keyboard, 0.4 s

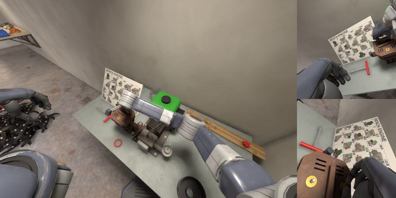R -141 533 396, 11 99 7, -54 0 84, 0, tips 17 36 106, 18 57 107, 7 43 65, -10 41 58, -22 41 53. L -411 310 218, 1 100 0, -25 0 -97, 35, tips 15 -22 124, 21 -72 126, 4 -72 125, -13 -73 121, -28 -74 110. Base. Head 5 47. Camera 722, 0 73 68, 100 0 0

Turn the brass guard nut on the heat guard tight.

R> f1 q8 z3 thumb -1 -9 3 index -1 9 2 middle 0 0 1 ring 0 0 2 little 0 -1 0
